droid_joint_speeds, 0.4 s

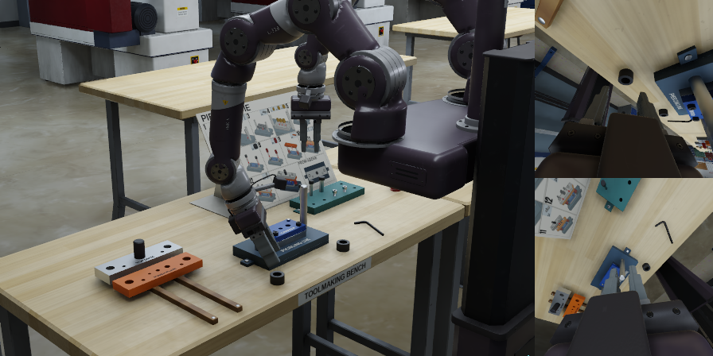R joints -17 27 34 92 1 28 63, 426 -78 224, -1 0 -100, -73 -68 0, 20. L joints 14 41 62 70 24 33 6, 295 196 70, -33 -31 -89, 68 -73 0, 52. Torso joints 920. Base. Camera -681 1221 736, 66 -68 -33, -72 -69 0

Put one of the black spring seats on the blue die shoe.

[0.28, 0.28, 0.02, -0.20, 0.00, -0.10, -0.89, 0.78, 0.00, 0.10, 0.03, -0.07, 0.08, -0.08, -0.04, 0.45, 0.000, 0.000, 0.000, 0.000]
